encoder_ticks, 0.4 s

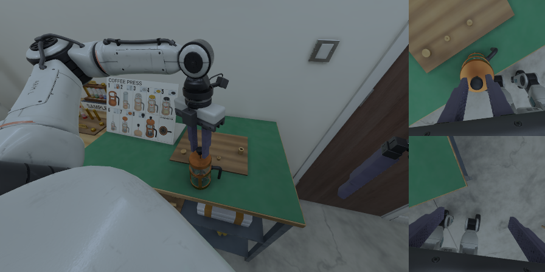R joints 115 34 -93 101 -67 97 -112, 422 -128 235, 0 0 -100, 0 -100 0, 128. L joints 126 65 -111 125 109 -92 62, 347 271 178, 0 0 -100, 7 -100 0, 35. Torso joints 366. Base. Head 42 40. Camera 133 57 492, 57 51 -64, 67 -74 0
3358,2431,989,3197,1282,3147,775,128,3486,2790,787,3475,3292,1001,2753,35,366,0,0,2048,2528,2504

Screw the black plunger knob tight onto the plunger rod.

3358,2431,989,3197,1282,3147,775,128,3529,2781,737,3474,3302,1022,3302,35,365,0,0,2048,2526,2504
